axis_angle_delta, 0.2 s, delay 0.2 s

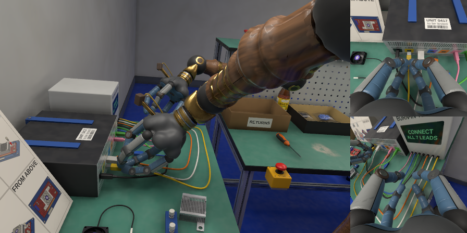R 672 -433 60, 63 54 -56, -18 -59 -78, 36, tips 0 -28 179, 28 0 179, 0 27 179, -27 0 179. L 762 -109 58, 72 -5 -69, 44 -74 51, 6, tips 0 13 178, 12 0 178, 2 -13 179, -13 2 178. Camera 745 492 454, -15 -91 -39, -99 13 8

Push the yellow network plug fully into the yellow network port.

right position: 0.0 0.0 0.0; thumb: 0.0 0.0 0.0; index: 0.0 0.0 0.0; middle: 0.0 0.0 0.0; ring: 0.0 0.0 0.0
left position: 0.2 0.0 -0.1; rotation: 0.15 0.99 0.00 1.9; gripper: 0.0; thumb: 0.0 -0.1 -0.1; index: -0.2 0.0 -0.1; middle: -0.2 0.4 -0.3; ring: 0.4 -0.2 -0.2
